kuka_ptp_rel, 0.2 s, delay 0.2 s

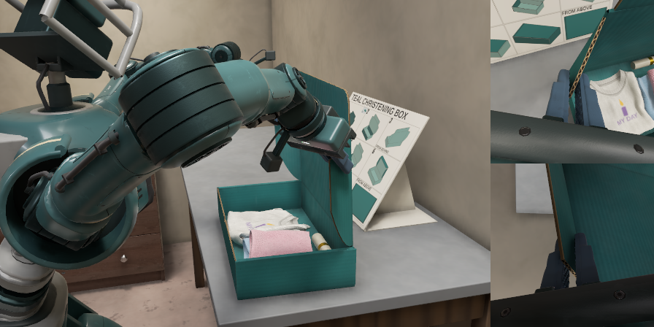R joints 142 50 -124 122 -90 46 46, 485 -140 249, 63 33 -71, -46 89 1, 8. L joints 137 69 -120 107 106 -60 4, 509 287 251, 55 -34 -76, -53 -85 -1, 9. Torso joints 270. Base. Camera 148 -862 497, 22 93 -29, 97 -24 -4

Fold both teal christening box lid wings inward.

R: PTP_REL {A1 1.41, A2 -3.77, A3 -0.37, A4 1.08, A5 -3.93, A6 2.86, A7 10.90}
R: GRIP(9.0)
L: PTP_REL {A1 1.85, A2 -0.47, A3 -1.41, A4 3.08, A5 -4.59, A6 0.11, A7 9.15}
L: GRIP(9.0)
